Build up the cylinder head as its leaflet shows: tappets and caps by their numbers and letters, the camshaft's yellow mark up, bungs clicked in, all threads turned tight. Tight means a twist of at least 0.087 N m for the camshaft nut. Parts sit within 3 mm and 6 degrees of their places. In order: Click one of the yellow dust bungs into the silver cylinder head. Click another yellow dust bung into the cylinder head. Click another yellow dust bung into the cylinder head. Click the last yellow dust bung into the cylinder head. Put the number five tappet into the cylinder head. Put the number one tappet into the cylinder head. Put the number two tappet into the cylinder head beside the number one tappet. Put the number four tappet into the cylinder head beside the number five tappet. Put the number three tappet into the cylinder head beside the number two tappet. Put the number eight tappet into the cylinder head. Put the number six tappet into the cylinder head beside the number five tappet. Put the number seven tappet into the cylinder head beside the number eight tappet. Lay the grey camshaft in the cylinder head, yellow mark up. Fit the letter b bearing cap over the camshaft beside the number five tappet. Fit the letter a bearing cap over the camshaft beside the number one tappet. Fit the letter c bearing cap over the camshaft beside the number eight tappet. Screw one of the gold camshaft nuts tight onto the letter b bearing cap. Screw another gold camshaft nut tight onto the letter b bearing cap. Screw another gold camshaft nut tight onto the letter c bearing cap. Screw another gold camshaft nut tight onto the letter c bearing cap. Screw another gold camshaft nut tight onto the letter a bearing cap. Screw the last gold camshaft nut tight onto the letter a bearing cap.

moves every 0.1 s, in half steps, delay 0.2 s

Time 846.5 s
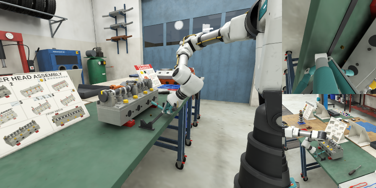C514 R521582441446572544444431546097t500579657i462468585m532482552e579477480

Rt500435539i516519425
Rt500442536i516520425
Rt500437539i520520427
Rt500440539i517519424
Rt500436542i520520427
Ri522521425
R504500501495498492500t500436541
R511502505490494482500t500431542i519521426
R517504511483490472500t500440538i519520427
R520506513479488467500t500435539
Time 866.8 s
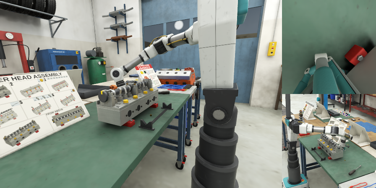C514 R479589478526596491590472468098t500579655i461468585m532482552e537475492

R521500483499512497500i519520427
R507498483499524497500
R498498484500536500500i520521425
R494496487502544504500i519519426
R490498482502548504500i521521425
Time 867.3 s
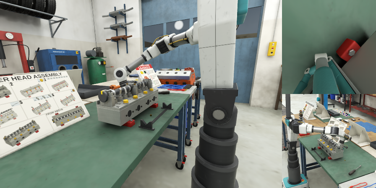C514 R485589475528595488588470463098t500579655i461468585m532482552e541474494

R486498477503546502500i516519425
R484498470502538501500i516520425
R479498470502530501500t500436541i520520427
R478498471503526502500t500437541i517519424
R475496472503524502500t500436542i520520427
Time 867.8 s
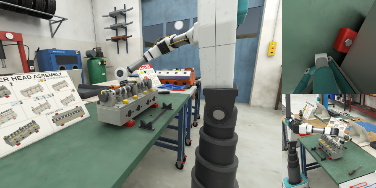C514 R482589472523595481572470437098t500579655i461468585m532482552e543475495

R476496475503524502500t500437542i522521425e487498494
R475496476501526503500t500436541
R476498477500532500500i519521426
R476498477500540500500i519520427
R476498477498546499500
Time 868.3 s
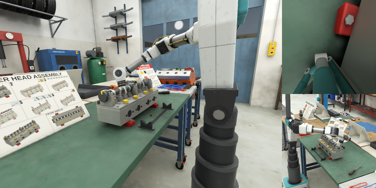C514 R477589466518596478559472424097t500579656i462468585m532482552e541475494

R477498480497548501500t500435542i520521425
R475498484499548502500t500436542i519519426
R474496485502544501500t500437541i521521425
R474498485502538501500t500436541i516519425
R472498484500534500500i516520425
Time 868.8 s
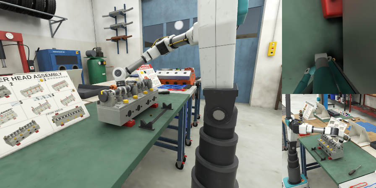C514 R471589462510596473532471410098t500579655i461468585m532482552e541476494

R472498489500532500500t500437541i520520427
R468496494502532501500i517519424
R468496494502530501500i520520427
R469496492502528501500i522521425
R468498494500528500500t500436541
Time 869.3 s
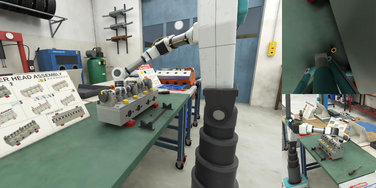C514 R464589459503596472507472404098t500579656i461468585m532482552e540476493

R473496497500524500500t500437540i519521426
R483490496500516500500i519520427
R493480496
R501470496i520521425
R502468497i519519426
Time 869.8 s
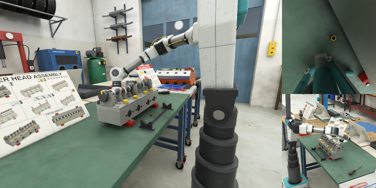C514 R457589459497596472488472405098t500579655i461468585m532482552e537477492

Ri521521425
R501488498i516519425
Ri516520425
Ri520520427
Ri517519424
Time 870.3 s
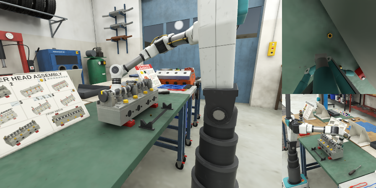C514 R457585459497596472488472405098t500579655i461468585m532482552e538474492

Ri520520427
Ri522521425
hold
Ri519521426
Ri519520427
hold
Ri520521425
Ri519519426
Ri521521425
Ri516519425
R499498497i516520425
Ri520520427
Ri517519424
Ri520520427
Ri522521425
hold
Ri519521426
R505488508500498500500i519520427
R510474521502494501500e510484507
R518448543502482501500i520521425
R526426562502468501500i519519426
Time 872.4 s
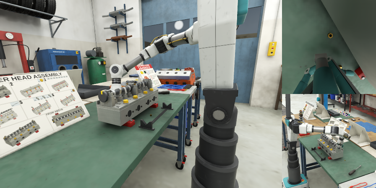C514 R457584459497596472488472405098t500579655i461468585m532482552e538474492

R531410580502454501500i521521425
R534404591503446499500i516519425
R536442591501440498500i516520425
R533500584499440497500i520520427
R526564562499444497500i517519424
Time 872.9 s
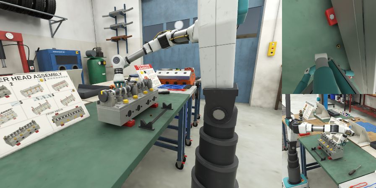C514 R464568475504596474516473405098t500579655i461468585m532482552e544466496

R514602538498452499500i520520427
R506600513500468500500i522521425
R503580502500482500500
R501546498i519521426
R501522498i519520427
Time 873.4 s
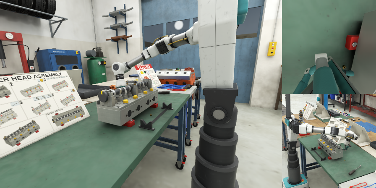C514 R468582486514596475547471417098t500579655i462468585m532482552e541475493

hold
Ri520521425
Ri519519426
Ri521521425
R502504497i516519425
R502516497i516520425
R508518488i520520427
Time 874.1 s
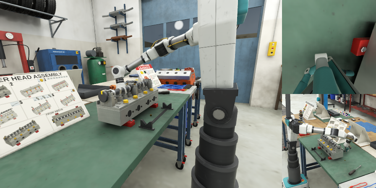C514 R468587486514596476549472417098t500579655i461468585m532482552e539479492

R513512477i517519424
R515502469i520520427
R512496467i522521425
R506496473500510500500
R499498480500522500500i519521426e507496504
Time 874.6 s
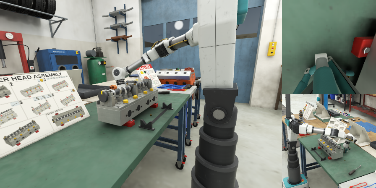C514 R470590483514596476549472417098t500579655i461468585m532482552e540480493

R499498487500534500500i519520427
R498498492500542500500
R499496494500546500500i520521425
R499496494500546500500i519519426
R497496493500546500500i521521425
